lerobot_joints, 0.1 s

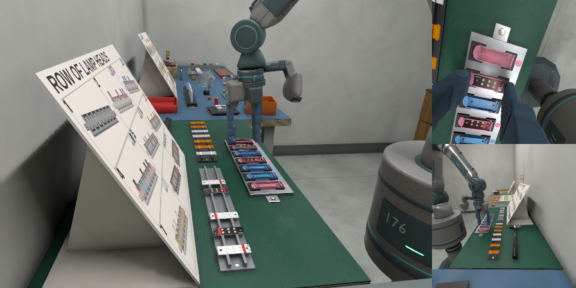R joints 41 26 114 -3 46 -112, 375 -309 41, -11 4 -99, -95 28 12, 49. Torso joints 76. Base. Camera 783 357 310, -39 -85 -35, -91 40 2
{"j1.pos": 40.5, "j2.pos": 26.2, "j3.pos": 113.6, "j4.pos": -3.5, "j5.pos": 46.3, "j6.pos": -111.9, "grip.pos": 54, "t1.pos": 76.3, "forward.pos": 0.0, "left.pos": 0.0, "turn_left.pos": 0.0}

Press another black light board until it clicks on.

{"j1.pos": 40.6, "j2.pos": 25.9, "j3.pos": 113.3, "j4.pos": -3.4, "j5.pos": 47.0, "j6.pos": -111.9, "grip.pos": 54, "t1.pos": 76.3, "forward.pos": 0.0, "left.pos": -0.2, "turn_left.pos": 0.0}
